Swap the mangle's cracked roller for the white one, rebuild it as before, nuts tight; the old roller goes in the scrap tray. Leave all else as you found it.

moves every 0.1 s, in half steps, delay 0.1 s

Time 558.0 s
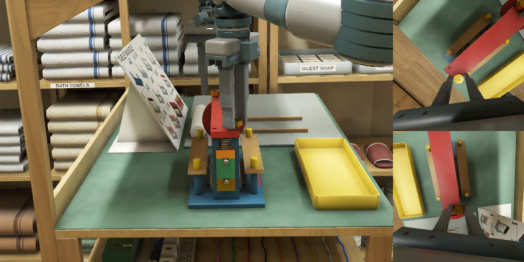C518 R507582574500600500414500551038e576525625 L515582511500600499573500568038e561525440

R502498499500632500500e500494494 L502498499500632500500
R502498499500632500500 L502498499500632500500
R502496499500632500500 L502498499500632500500e501504502
R503498501500632500500 L502498499500632500500
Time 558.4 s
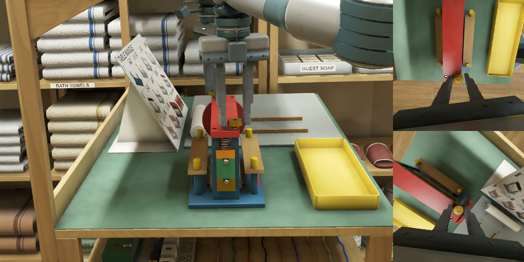C518 R507582574500600500478500598038e576524625 L515582511500600499600500494038e561527441

R503498501500632500500 L502498499500632500500
R503498501498630501500e499500496 L503498501500630500500e497506503
R504498499498630501500 L503498501501630502500
R504498500500632500500 L503498501501632502500
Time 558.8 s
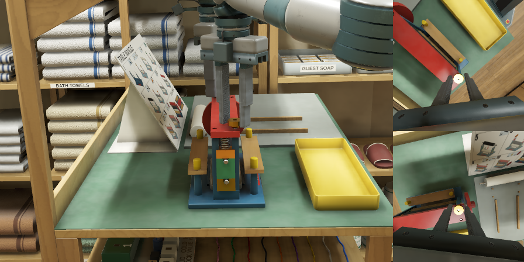C518 R507582574500600500556500583038e576524625 L515582511500600499564499423038e561527440

R504500500500632500500e497498493 L502498499500632500500e499504503
R503498501500632500500 L502498499500632500500
R502498499500632500500 L503498501500632500500
R502496499500632500500 L503498501500632500500
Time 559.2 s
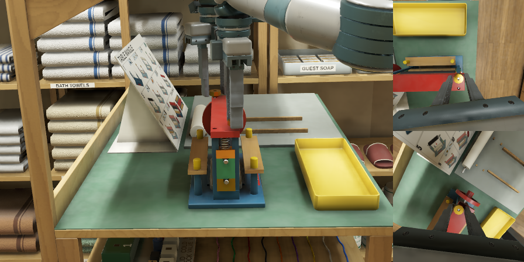C518 R508582574500600500599500516038e576523625 L515582511499600500488500401038e561528440

R502498499500616500461e497498493 L503498501500616500462e500502506
R503498501500542500500 L502498499500540500500
R501498502499456503500 L503498501500456500500
R503498501501394502500 L503498501500394500500
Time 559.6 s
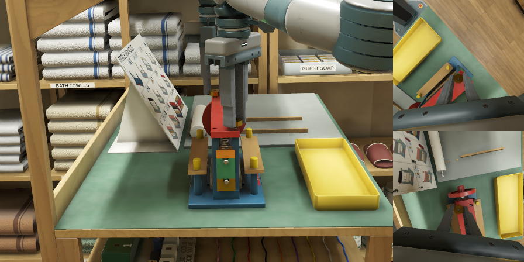C518 R508582574500600500594500465028e576523625 L515582511500600500441500419027e561528440

R501498502501372502500e498506494 L503498501500372500500e498498505
R501498502500366500500 L503498501500368500500
R500498500500366500500 L503498501500368500500
R500498500500368500500e500504494 L503498501500368500500
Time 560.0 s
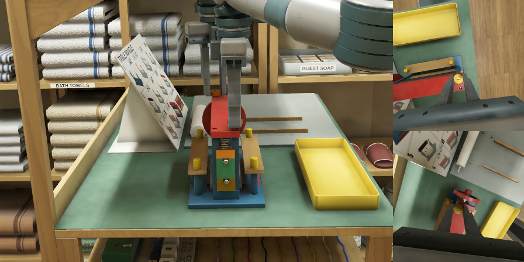C518 R508582574500600500592500540028e576524625 L515582511500600500513500401027e561527440

R500498500499368503500 L503498501500368500500e500496504
R500498500498368501500 L503498501500368500500
R500498500498366501500 L503498501500368500500
R500498500498366501500e498506494 L503496501500368500500
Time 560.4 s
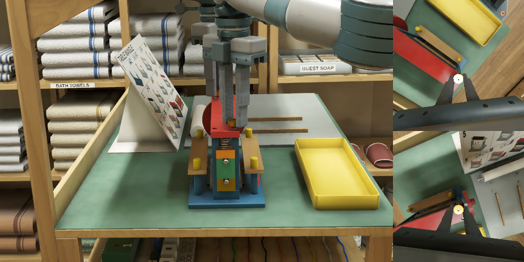C518 R508582574501600500534500594028e576524625 L515582511500600499581500442027e561527440

R500498500499368503500 L503496501500370500500
R499498498499368503500 L503496501500370500500e500492504
R499498498498368501500 L503496501500368500500
R499498498498366501500e497502491 L503496501500368500500
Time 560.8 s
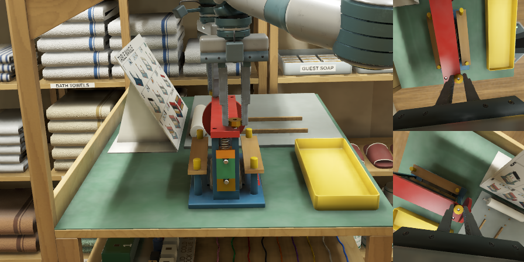C518 R508582574501600500456500590028e576525625 L515582511500600500598500518027e561526440

R499498498498366501500 L503496501500368500500
R499498498498368501500 L501496502500368500500
R501498497498368501500 L501496502500368500500e500496504
R501498497498368501500 L501496502500368500500
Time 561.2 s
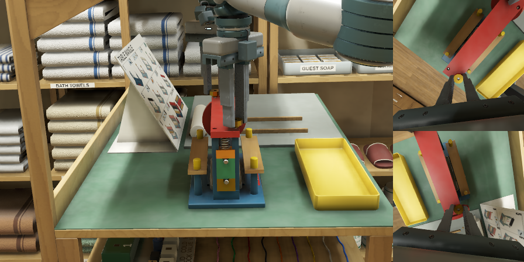C518 R508582574500600500404500529028e576525625 L516582511500600500554500584027e561525440

R501498497498366501500e498498494 L501496502500368500500
R501498497500366500500 L501496502500368500500
R501498497500366500500 L501496502500368500500
R501498497500368500500 L501496502500368500500e500494504
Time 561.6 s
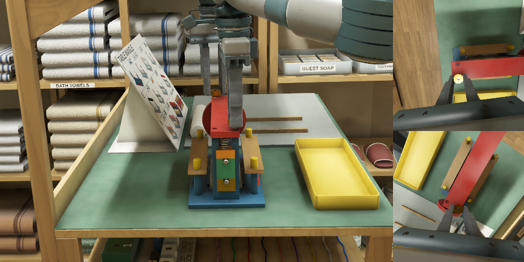C518 R508582574500600501413500450028e576525625 L516582511501600500476500597027e561525440

R501498497500368500500 L501496502500368500500
R502498499500368500500 L500496500500368500500
R502498499500368500500e497500493 L500496500500368500500e500494504
R502498499500368500500 L500496500500368500500
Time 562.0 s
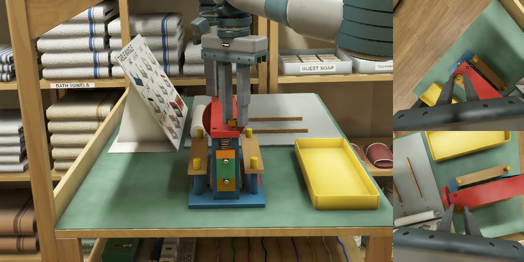C518 R508582574500600500476500403028e575526625 L516582511500600500413500549027e562523440

R502498499500376500500 L502496499500376500500
R502498499500412500500 L502496499500414500500
L502496499500456500500
hold
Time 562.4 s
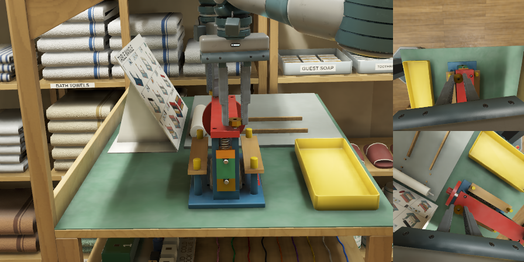C518 R508582574500600500542500409028e576526625 L515582511500600501401500485027e562523440

R503498501500498500500
hold
hold
R503498501500546500510 L502496499500546500511e498496507
R503498501500590500500 L502496499500590500500
